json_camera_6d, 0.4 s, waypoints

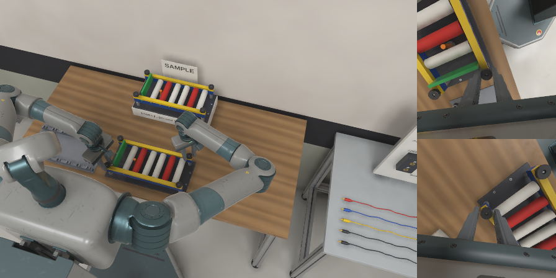R -86 73 1523, -1 52 85, -89 39 -25, 34. L -443 111 1494, -1 52 86, -50 74 -45, 26. Base. Camera 2235, 1 -52 -86
{"right": {"position": [-0.086, 0.073, 1.523], "rotation": [0.463, 0.759, -0.458, -0.886, 0.390, -0.249], "gripper": 0.034}, "left": {"position": [-0.443, 0.111, 1.494], "rotation": [0.863, 0.438, -0.250, -0.505, 0.736, -0.452], "gripper": 0.026}, "base": [0.000, 0.000, 0.000]}

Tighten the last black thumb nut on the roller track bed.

{"right": {"position": [-0.085, 0.073, 1.523], "rotation": [0.997, 0.073, -0.031, -0.078, 0.850, -0.521], "gripper": 0.034}, "left": {"position": [-0.442, 0.110, 1.494], "rotation": [0.998, -0.049, 0.047, 0.067, 0.853, -0.517], "gripper": 0.041}, "base": [0.000, 0.000, 0.000]}
